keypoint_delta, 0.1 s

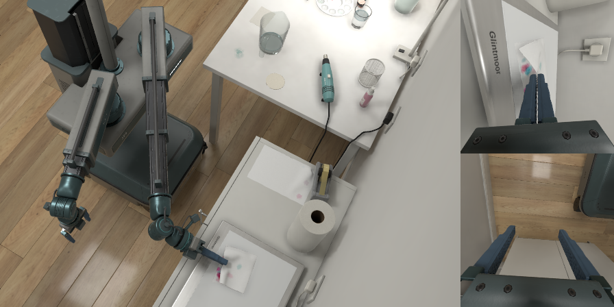R -431 1706 488, 0 100 0, 49 0 87, 80. L 75 1575 351, 83 45 -32, 42 -89 -16, 2. Camera 2423, 6 90 42, 100 -6 0

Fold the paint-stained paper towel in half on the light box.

L503489499506479497513473494
